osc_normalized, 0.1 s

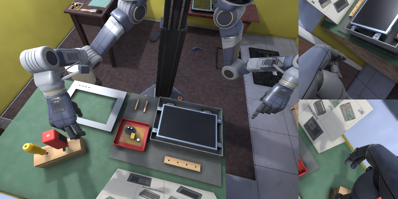R 579 -345 1074, -1 4 -100, 94 34 0, 60, tips 15 9 124, 23 85 125, 6 85 125, -10 40 66, -21 39 59. L 403 391 975, 0 0 -100, -83 56 0, 72, tips 15 13 123, 15 -105 124, 6 -44 75, -10 -40 66, -21 -39 60. Base. Camera 760 -86 1576, -52 -3 -86, -8 100 1

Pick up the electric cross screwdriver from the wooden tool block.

[0.062, -0.136, 0.024, -0.010, 0.003, 0.033, -0.26, 0.000, 0.000, 0.000, 0.000, 0.000, 0.000, 0.000, 0.000, 0.000, 0.000, 0.000, 0.000, 0.000, 0.000, 0.000, 0.000, 0.000, 0.000, 0.000, 0.000, 0.000, -0.50, 0.000, 0.000, 0.000, 0.000, 0.000, 0.000, 0.000, 0.000, 0.000, 0.000, 0.000, 0.000, 0.000, 0.000, 0.000, 0.000, 0.000, 0.000]
